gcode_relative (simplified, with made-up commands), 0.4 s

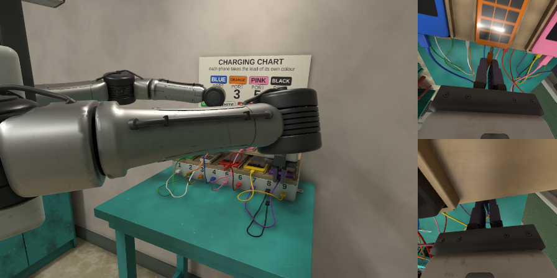R 679 -280 91, 5 1 -100, 28 -96 0, 11. L 627 -45 162, 5 2 -100, 27 -96 0, 8. Base. Camera 16 -554 383, 73 64 -24, 66 -75 3

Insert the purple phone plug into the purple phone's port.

T1 G91 G1 X9.2 Y2.7 Z1.2 A0.0 B0.0 C0.0 S5.5
T2 G91 G1 X13.2 Y4.4 Z1.4 A0.0 B0.0 C0.0 S0.0
